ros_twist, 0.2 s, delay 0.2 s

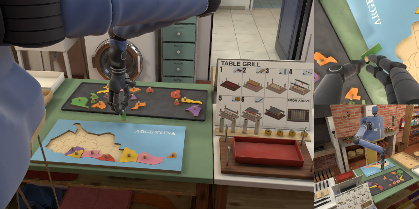R 677 -300 881, -2 2 -100, -84 54 3, 2, tips 0 -13 176, 15 14 178, -15 9 177. Base. Camera -636 -547 1670, 86 5 -50, 5 -100 -2

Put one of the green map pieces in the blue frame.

twist: {linear: {x: -0.220, y: 0.120, z: -0.001}, angular: {x: -0.03, y: 0.01, z: 1.40}}
gripper: {position: 0.000}
thumb: {thumb_x: 0.000, thumb_y: 0.000, thumb_z: 0.000}
index: {index_x: 0.000, index_y: 0.000, index_z: 0.000}
middle: {middle_x: 0.000, middle_y: 0.000, middle_z: 0.000}
cmd_vel: {linear: {x: 0.000, y: 0.000}, angular: {z: 0.00}}
